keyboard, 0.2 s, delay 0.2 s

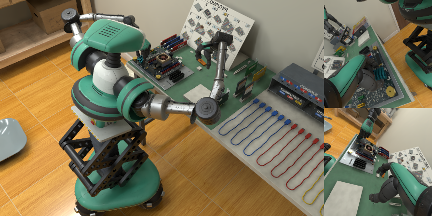R 198 932 1157, 1 100 0, -44 0 90, 70, tips 15 4 124, 23 89 125, 7 89 125, -10 41 67, -21 39 60. L -123 1061 1345, 1 100 -3, -67 2 74, 17, tips 15 -25 124, 17 -70 125, 6 -44 70, -10 -41 62, -21 -40 56. Base. Camera 1964, -1 74 67, 100 1 0

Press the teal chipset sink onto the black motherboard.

L> x15 thumb 1 -1 1 middle 0 0 -1 ring 0 -1 -1 little 0 0 -2
